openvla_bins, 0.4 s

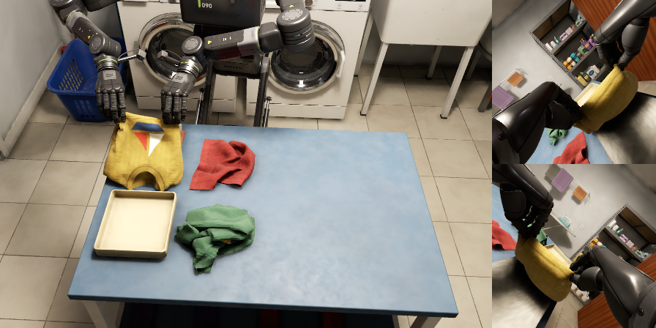R -365 -136 1326, 7 96 27, 27 24 -93, 0, tips 12 47 123, 23 58 127, 2 53 129, -12 47 122, -27 49 109. L -222 -130 1324, -13 95 27, 31 -22 92, 0, tips 19 -39 125, 22 -55 127, 5 -53 125, -13 -47 121, -28 -49 109. Base. Camera 1034, 2 -69 -73

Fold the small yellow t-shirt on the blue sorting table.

129 123 158 131 128 128 0 128 128 128 128 128 128 128 128 128 128 128 128 128 128 128 129 123 158 131 128 128 0 128 128 128 128 128 128 128 128 128 128 128 128 128 128 128 128 128 128
